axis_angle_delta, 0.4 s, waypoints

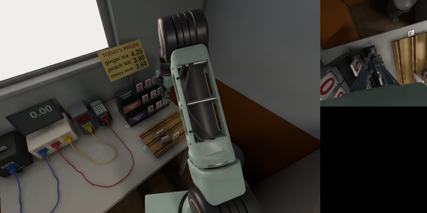R 604 43 58, 1 0 -100, -84 -54 -1, 4. Base. Head -5 48. Camera -1 128 665, 67 -6 -74, -9 -100 0

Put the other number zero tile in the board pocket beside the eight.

position: -0.1 0.0 -0.3; rotation: -0.72 0.69 -0.02 0.5; gripper: 1.4
base: 0.0 0.0 0.0
